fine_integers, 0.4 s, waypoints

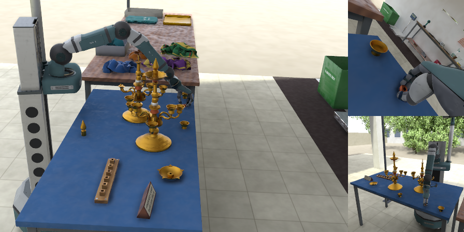R 752 19 15, 0 0 -100, 100 1 0, 16, tips 15 30 124, 22 60 125, 4 62 125. Base. Camera 176 -2044 931, 22 88 -42, 97 -22 4
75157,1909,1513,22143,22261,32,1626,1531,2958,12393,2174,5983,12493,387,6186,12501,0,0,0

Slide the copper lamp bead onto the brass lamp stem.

75178,1920,3116,22143,22250,30,148,1643,4216,12050,2111,5268,12243,472,5708,12340,20,0,0
